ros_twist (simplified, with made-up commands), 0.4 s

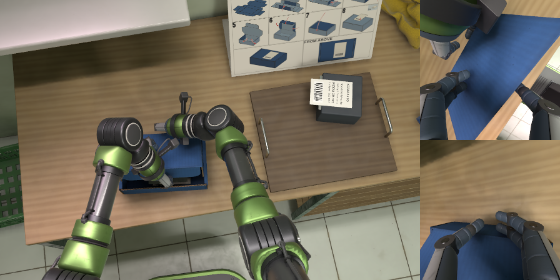R 622 -30 72, 33 27 -90, 4 -96 -28, 20, tips 0 -19 145, 12 18 147, -12 17 146. L 510 11 123, 20 -13 -97, -90 -42 -13, 75, tips 0 47 146, 12 -42 146, -12 -48 146. Base. Camera 212 -87 1354, 27 -3 -96, -12 -99 0

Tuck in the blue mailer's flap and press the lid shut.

right_twist: {linear: {x: 0.000, y: 0.000, z: 0.000}, angular: {x: 0.00, y: 0.00, z: 0.00}}
right_gripper: {position: 0.019}
right_thumb: {thumb_x: 0.000, thumb_y: 0.000, thumb_z: 0.000}
right_index: {index_x: 0.000, index_y: 0.000, index_z: 0.000}
right_middle: {middle_x: 0.000, middle_y: 0.002, middle_z: 0.003}
left_twist: {linear: {x: -0.016, y: 0.000, z: -0.023}, angular: {x: 0.05, y: -0.10, z: 0.00}}
left_gripper: {position: 0.056}
left_thumb: {thumb_x: 0.000, thumb_y: -0.005, thumb_z: -0.002}
left_index: {index_x: 0.000, index_y: 0.005, index_z: 0.000}
left_middle: {middle_x: 0.000, middle_y: 0.005, middle_z: 0.000}
cmd_vel: {linear: {x: 0.000, y: 0.000}, angular: {z: 0.000}}
